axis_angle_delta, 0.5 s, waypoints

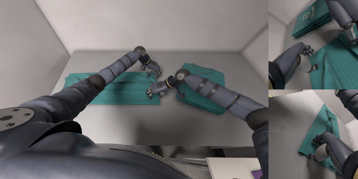R 453 -16 22, 0 0 -100, -29 96 0, 38, tips 15 21 124, 21 73 125, 4 73 125, -13 74 122, -27 75 109. L 621 34 23, 0 0 -100, -28 96 0, 37, tips 15 -20 124, 21 -73 126, 4 -73 126, -13 -74 122, -28 -75 109. Base. Head 17 57. Camera 117 21 601, 52 16 -84, 29 -96 0

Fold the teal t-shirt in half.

right position: 0.0 0.0 -0.8; gripper: 3.8; thumb: 0.0 0.0 0.0; index: 0.0 -0.1 0.0; middle: 0.1 0.1 0.0; ring: 0.0 0.0 0.0; little: 0.0 0.0 0.0
left position: 0.0 0.0 -0.9; gripper: 3.8; thumb: 0.0 0.0 0.1; index: 0.0 0.0 0.0; middle: 0.1 -0.2 0.0; ring: 0.0 0.0 -0.1; little: 0.0 0.0 0.0
base: 0.0 0.0 0.0
head: -0.1 0.0
